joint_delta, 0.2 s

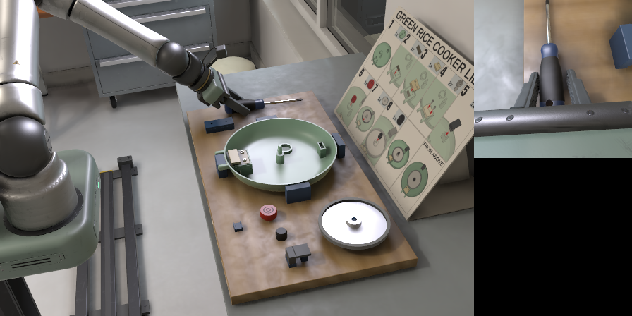R joints -94 56 -70 126 118 20 -62, 514 257 41, 71 2 -71, 2 -100 0, 39. Torso joints 485. Camera 349 -932 778, 9 79 -60, 98 -17 -7

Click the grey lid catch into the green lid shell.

R501498501500498499501508
